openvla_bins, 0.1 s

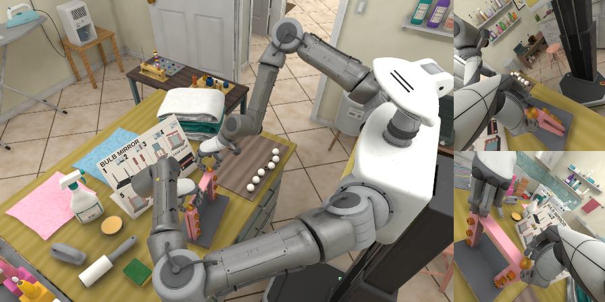R -68 64 1162, 0 69 72, -100 0 0, 30, tips 15 27 134, 26 74 135, 6 74 135, -11 44 71. L -131 194 1039, 0 69 73, -81 43 -40, 30, tips 15 -28 134, 25 -73 136, 7 -74 135, -11 -43 71. Base. Camera 1120, -1 -69 -72

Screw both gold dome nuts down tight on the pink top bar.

128 128 128 128 128 128 42 128 131 128 128 124 128 128 129 128 128 128 128 128 128 128 128 128 128 50 128 129 128 128 128 128 128 128 128 128 128 128 128 128 128
